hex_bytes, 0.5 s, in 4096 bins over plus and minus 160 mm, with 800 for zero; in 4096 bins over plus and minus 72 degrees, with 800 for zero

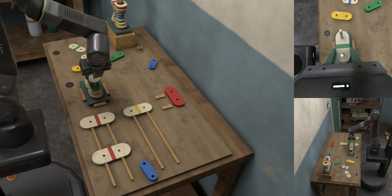R -190 696 908, -21 86 47, 91 0 41, 45. Camera 823, 3 67 74, 100 -4 0

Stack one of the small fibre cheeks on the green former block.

72F80595E80080080079D
